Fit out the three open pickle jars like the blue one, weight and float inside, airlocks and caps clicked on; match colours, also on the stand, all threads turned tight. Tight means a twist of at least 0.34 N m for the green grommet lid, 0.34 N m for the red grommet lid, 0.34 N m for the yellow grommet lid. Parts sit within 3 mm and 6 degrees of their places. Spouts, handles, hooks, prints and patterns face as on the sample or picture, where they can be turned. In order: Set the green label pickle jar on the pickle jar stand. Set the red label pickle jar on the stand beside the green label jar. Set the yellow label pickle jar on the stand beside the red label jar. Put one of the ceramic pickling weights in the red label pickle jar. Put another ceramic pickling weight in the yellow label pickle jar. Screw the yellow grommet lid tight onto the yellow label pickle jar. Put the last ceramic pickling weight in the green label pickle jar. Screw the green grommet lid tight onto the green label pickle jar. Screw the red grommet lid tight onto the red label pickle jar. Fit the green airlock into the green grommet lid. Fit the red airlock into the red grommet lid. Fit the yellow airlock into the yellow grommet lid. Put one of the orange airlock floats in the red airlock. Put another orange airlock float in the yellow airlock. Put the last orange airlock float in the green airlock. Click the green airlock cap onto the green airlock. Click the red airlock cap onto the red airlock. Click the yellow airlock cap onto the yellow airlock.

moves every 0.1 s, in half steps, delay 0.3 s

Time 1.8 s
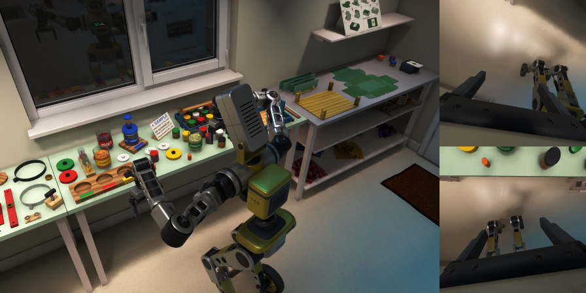C538 R501771614500600500570500572110e567727641 L431764486500600500570500572110e468722426

hold
R500494500 L500494500
R500482500e500482500 L500482500e500482500
R500464500e500464500 L500466500e500464500
R500452500e500454500 L500452500e500454500
R500450500e498454500 L500448500e498456500
R500452500e498454500 L500452500e498456500
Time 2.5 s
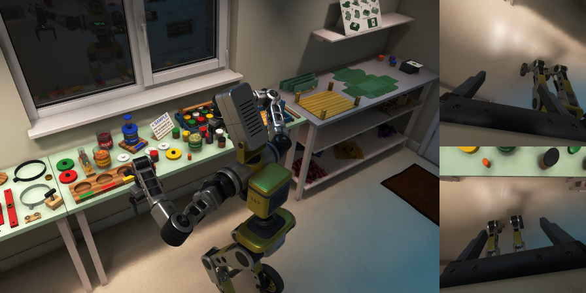C538 R501768614500600500570500572110e567726641 L431761486500600500570500572110e468721426

R500454500e500454500 L500456500e500456500
R500458500e500456500 L500458500e502456500
R500470500e500462500 L500468500e502458498
R500486500e500478502 Le502474498
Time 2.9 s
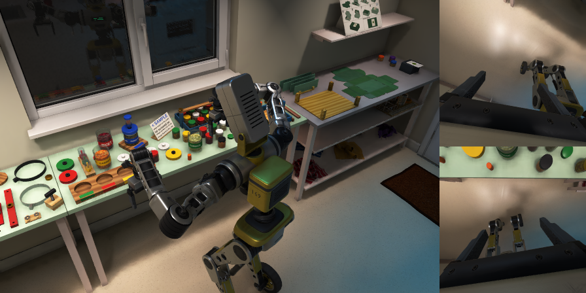C538 R501757613500600500570500572110e567716641 L431750486500600500570500572110e468711426

L500498500
hold
hold
hold
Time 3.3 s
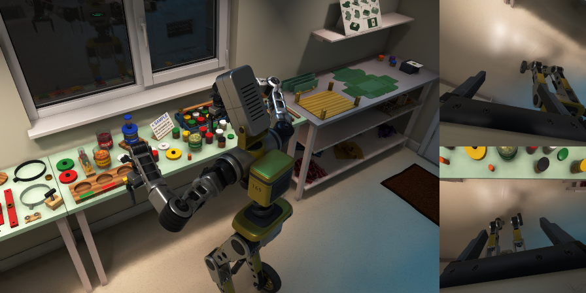C538 R501752614500600500570500572110e567708641 L431745486500600500570500572110e468703426

R491508511502502502500
R479520526504502504500
R467532543506504505500
R458542554507504507500
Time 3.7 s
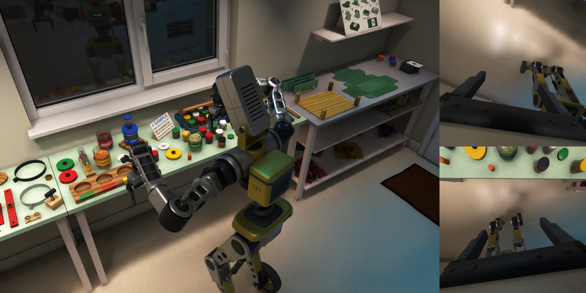C538 R501752614500600500570500572110e567708641 L431745486500600500570500572110e468703426

R447552567509506509500
R442558574509506509500
R439562578511506509500
R439562578511508509500e468524499
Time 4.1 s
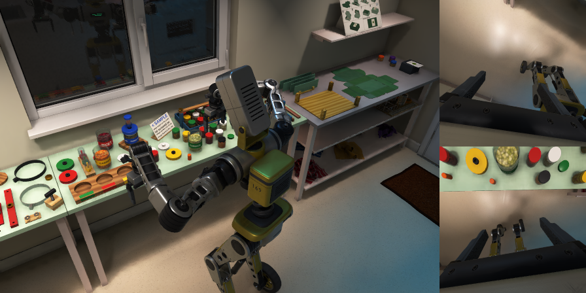C538 R493760623496600504572500569110e565712642 L431745486500600500570500572110e468703426

R439562578511508509500e466522496
R439562578511506511500
R444562574511506509500
R451560565511506509500
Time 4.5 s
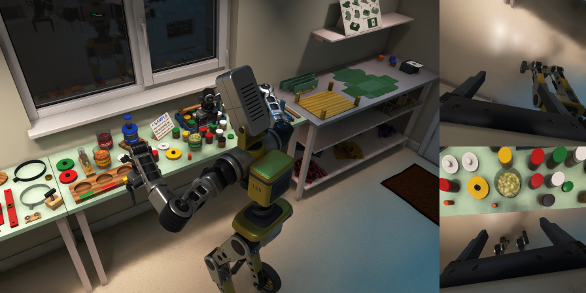C538 R480773640490599512576500565110e559718642 L431745486500600500570500572110e468703426

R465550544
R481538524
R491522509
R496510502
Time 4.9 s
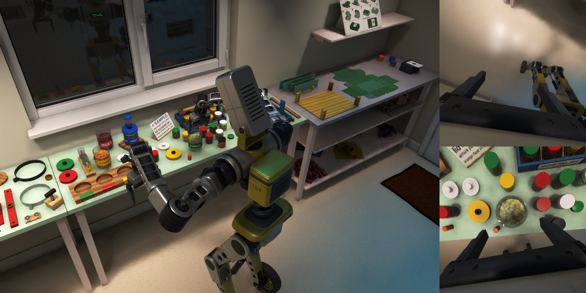C538 R469786655485597519578500562110e550725641 L431745486500600500570500572110e468703426

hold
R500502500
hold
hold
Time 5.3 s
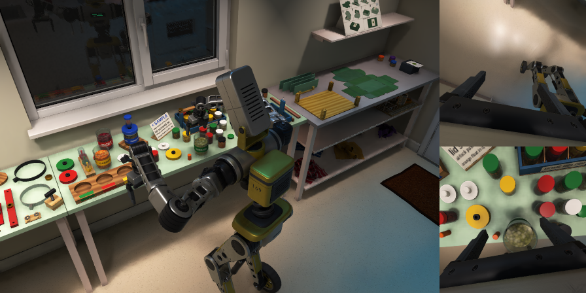C538 R468790657484597520578500562110e548728640 L431745486500600500570500572110e468703426

R507496495502498500500
R515490488502496500500
R529484475500490500500
R540482466498486500500
R540490466500486500500
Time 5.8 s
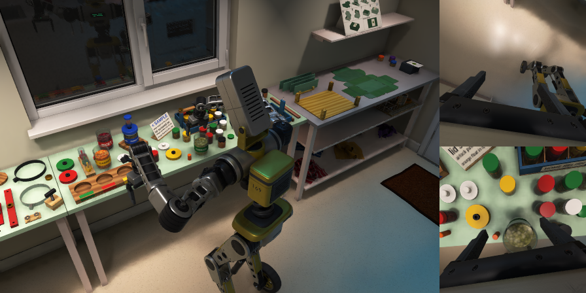C538 R468790656484597520578500563110e548728640 L431745486500600500570500572110e468703426

R533502473500488500500
R518512486500492500500
R504518496
R498514502
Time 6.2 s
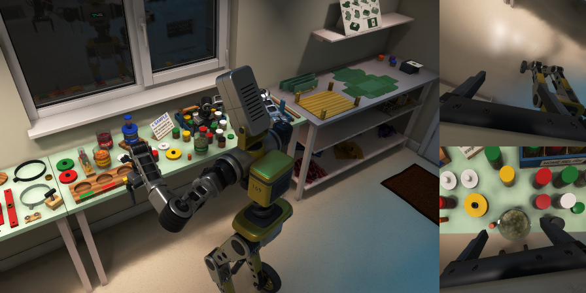C538 R475787650482596519572500569110e557726643 L431745486500600500570500572110e468703426

R498508502
hold
hold
hold
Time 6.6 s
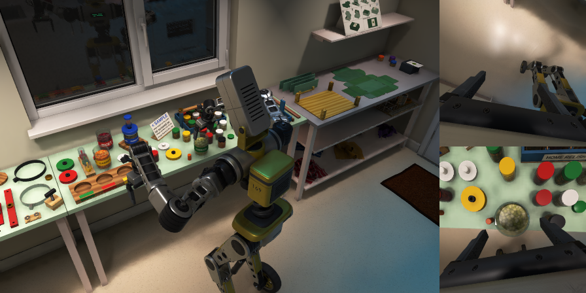C538 R477790649481596519570500572110e559727643 L431745486500600500570500572110e468703426

R496510502
R494522503
R491538507
R491552509
R489556511
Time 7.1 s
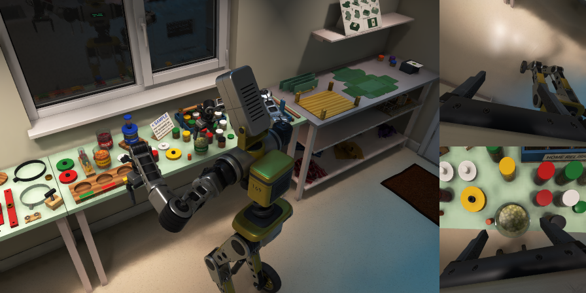C538 R477791649481596519570500572110e559727643 L431745486500600500570500572110e468703426

R491552509
R493538507
R496524504
R498510502
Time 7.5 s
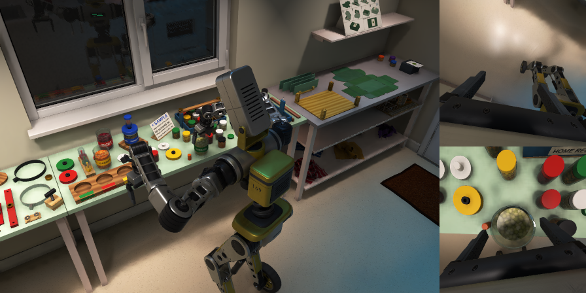C538 R475801650481597518570500572110e555732642 L431745486500600500570500572110e468703426

hold
hold
R500500500500500500460
R500500500500500500460
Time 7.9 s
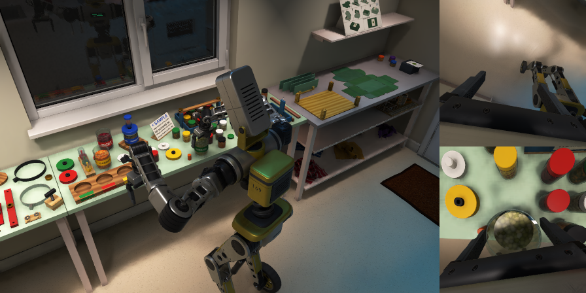C538 R474807651481596518570500572110e554735642 L431745486500600500570500572110e468703426

R500500500500500500460
R500500500500500500490
R500498500500500500490
R498490498500502500490
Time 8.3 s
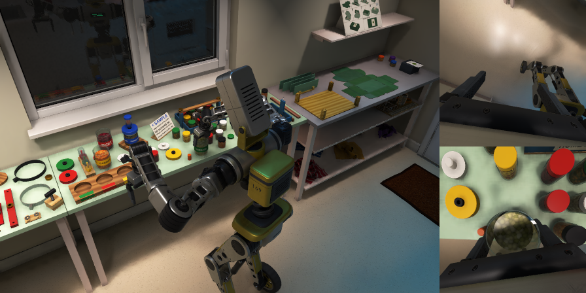C538 R474807652481596519570500572083e554735642 L431745486500600500570500572110e468703426

R496478496
R483454486500506500500
R470436477500512500500
R457422469500516502500
R453418467500518502500e455460485
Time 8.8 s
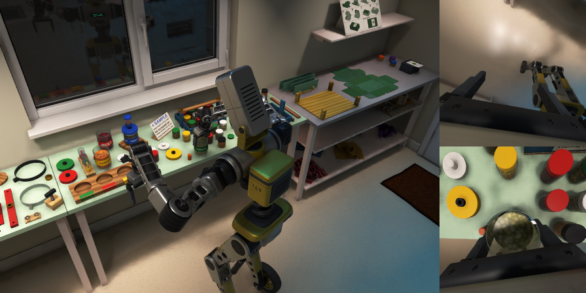C538 R473805651482597519571500571083e554735642 L431745486500600500570500572110e468703426

R448416464500516500500e446460478
R448422464500516500500e444464474
R453432467502516500500e451466473
R461440474502512502500e458470475
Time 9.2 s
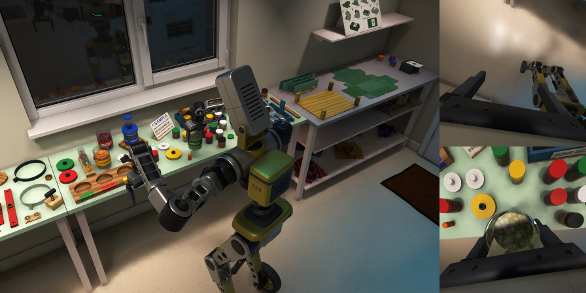C538 R464789644484597520579500562083e546728640 L431745486500600500570500572110e468703426

R472456481500508502500e470478481
R481470488500506500500
R491484493500504500500
hold
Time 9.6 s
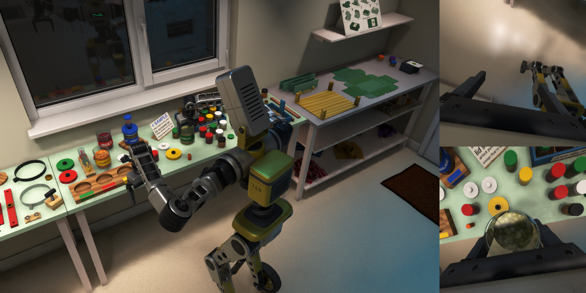C538 R455776638486597522585500553083e535721634 L431745486500600500570500572110e468703426

hold
hold
B502500503
B507500511
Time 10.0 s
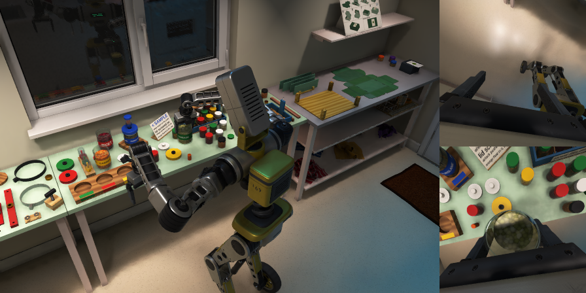C538 R453774637487597522586500551083e532719632 L431745486500600500570500572110e468703426

B515500524
B524501536
R496498498 L498500498 B532501548
B538502557
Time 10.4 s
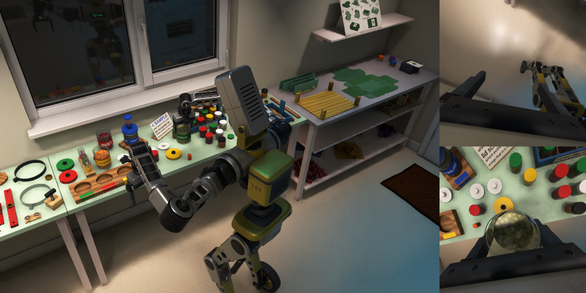C538 R449774636486597522585500553083e530719633 L430745485500600500568500573110e468703425

R498496498 L500500498 B542503565
B546503571
B549503576
B550504578
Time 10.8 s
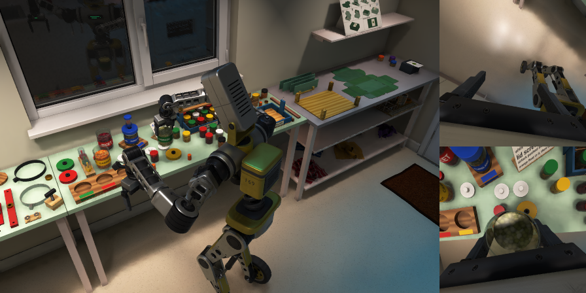C538 R422774630483597519576500565083e505719638 L426745477500600500556500583110e473703425

B549504577
R500494496 B548503574
B545503570
B541503564
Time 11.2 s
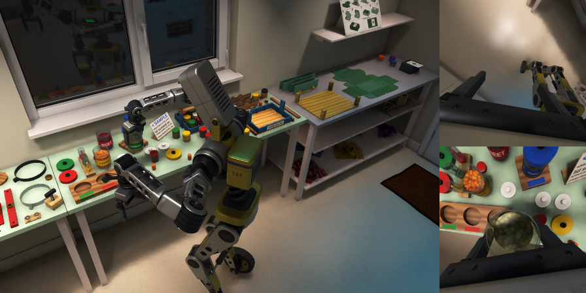C538 R384774613479597515559500581083e464719639 L422745465500600500536500593110e480703424

B536502555
R504494500 B529501545
B522501534
B514500522
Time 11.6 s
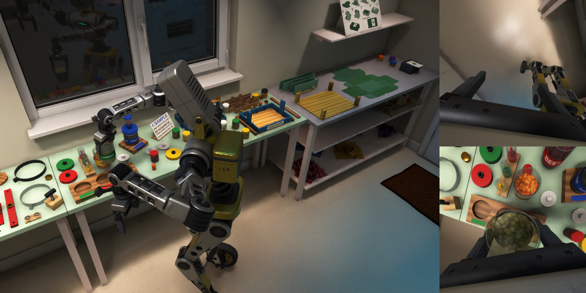C538 R353774590477597511541500591083e425719632 L421745454500600500517500599110e486703425

R502494500 L502500500 B506500511
R504494504 L500500502 B501500512
R504494502 B499500525
R500494496 L502500498 B499500538
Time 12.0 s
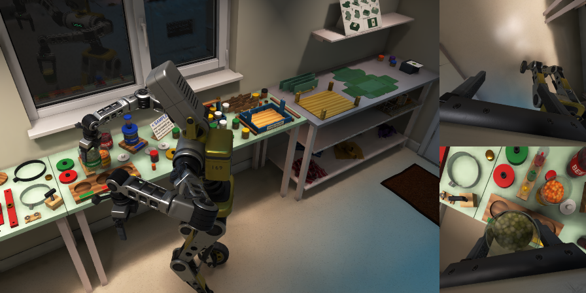C538 R341774578476597508533500594083e406719626 L421745448500600500508500600110e489703426

B500500541
B501500530
R502496502
R502496504
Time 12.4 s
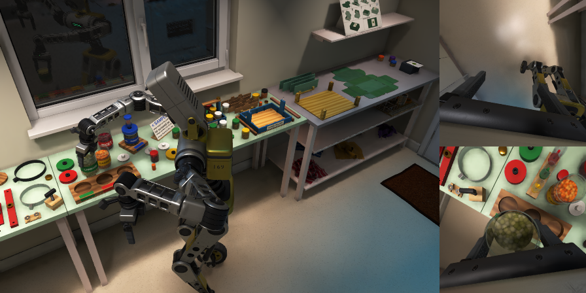C538 R340774567475597506525500597083e401719620 L430745444500600500499500600110e497703427

hold
L500500500
hold
hold
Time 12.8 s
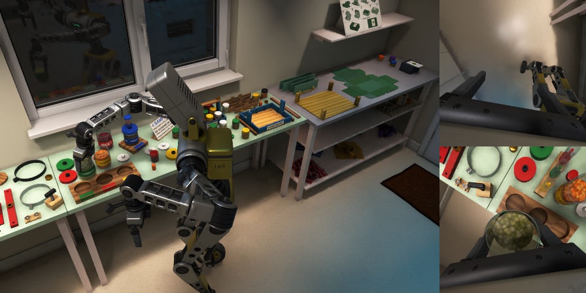C538 R339774562475597505521500598083e397719616 L434745442500600500496500600110e503703428

hold
R494506503
R481518508
R466540516500498500500
R452558519500496500500
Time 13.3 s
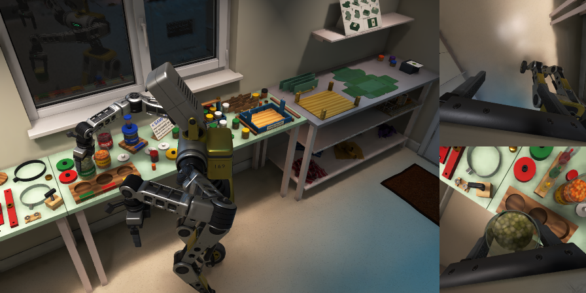C538 R339774562475597505521500598083e397719616 L433745442500600500496500600110e503703428

R445572522
R449572523500498500500
R468558515
R485540506500498502500
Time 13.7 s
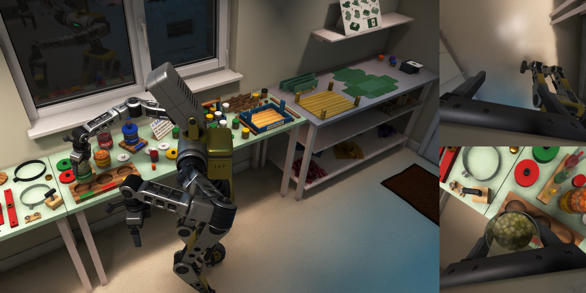C538 R331785565475597505520500598083e396725614 L433745442500600500496500600110e503703428

R496520500
R500508500
hold
hold
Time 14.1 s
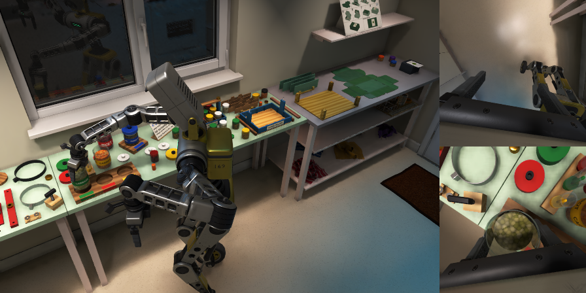C538 R324797568475597504519500598083e395733608 L433745442500600500496500600110e503703428

R502494498
hold
R502496500
R500504502
R500514504
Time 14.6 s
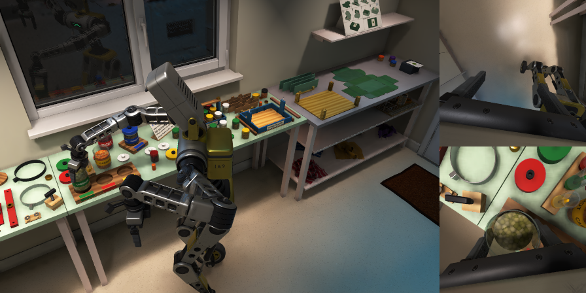C538 R324798568475597504519500598083e395734608 L433745442500600500496500600110e503703428

R500524502
R500526500
R502522500
R502514500
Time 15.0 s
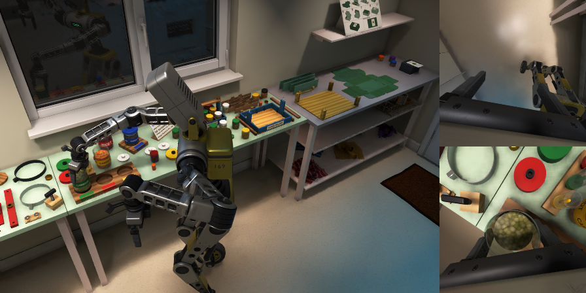C538 R324801568475597504519500598083e395735608 L433745442500600500496500600110e503703428

hold
R500498500
hold
hold
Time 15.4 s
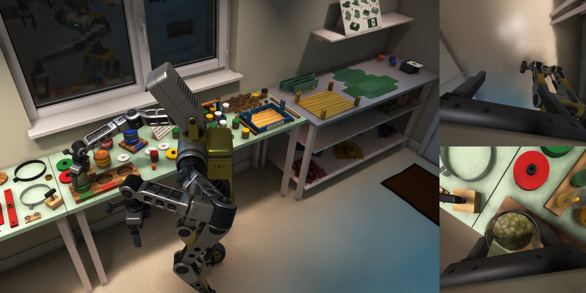C538 R324806568474597505519500598083e396738607 L433745442500600500496500600110e503703428

R500502500500500500521
hold
hold
hold
R500494500
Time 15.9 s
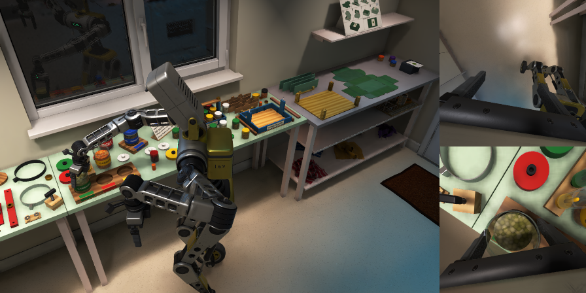C538 R324806568474597505519500598104e396738607 L434745442500600500496500600110e503703428

R500480500
R500458500
R502434500
R501426508500502500500
R504438523500506500500
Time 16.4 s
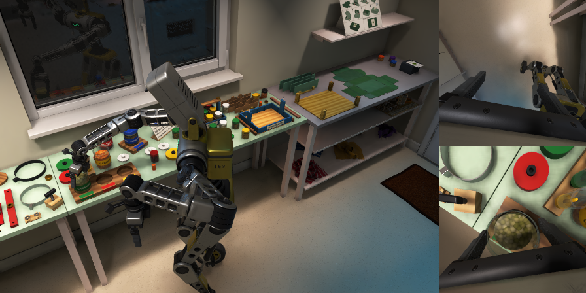C538 R324804568474597505519500598104e396737607 L434745442500600500496500600110e503703428

R507458549500512500500
R509474579502518502500
R513484602502522502506
R516492610502522502500
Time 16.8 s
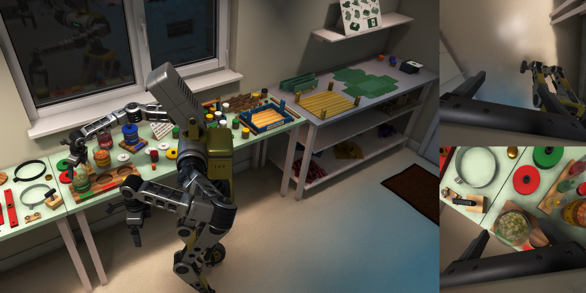C538 R325790570474596505521500598104e396729611 L434745442500600500496500600110e503703428

R516494612502522504500
R516494612502520504500
R516496612502520502500
R516498610502522502500
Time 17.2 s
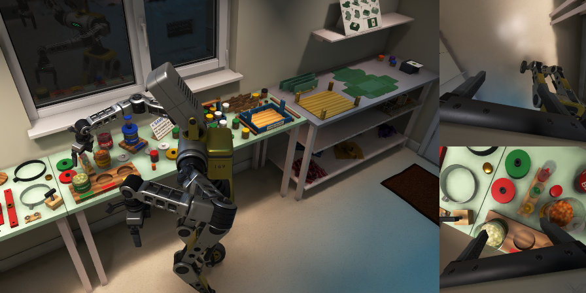C538 R327786590474596510535500594110e399726628 L434745442500600500496500600110e503703428

R514498610502522502500
R514498612502520502500
R514500612502520502500
R516502612502522502500
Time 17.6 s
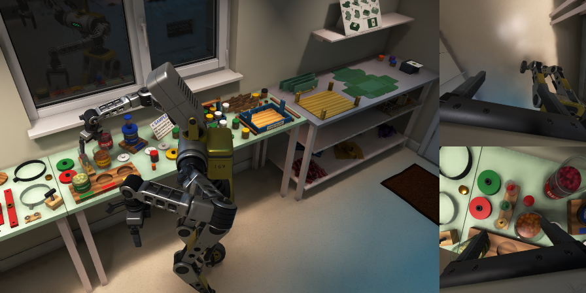C538 R331785614473595515549500587110e407726643 L434745442500600500496500600110e503703428

R514504608502520502500
R511508600502518502500
R506516575502514500500
R499524542
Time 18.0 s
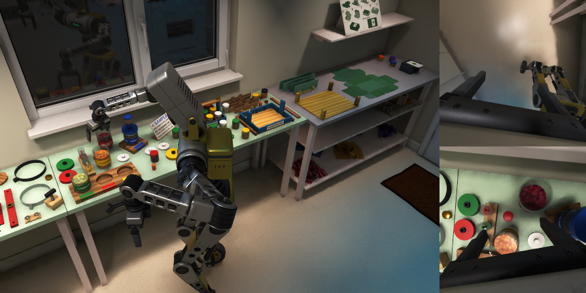C538 R334785639474594520562500578110e415726653 L434745442500600500496500600110e503703428

R494524517
R495514506
R498506500
hold
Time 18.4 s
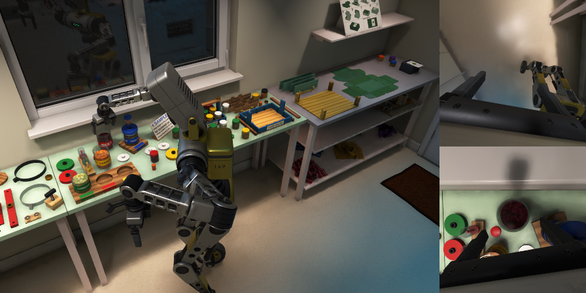C538 R335788655476594523569500572110e419728657 L434745442500600500496500600110e503703428

R500500500
hold
hold
R496508504
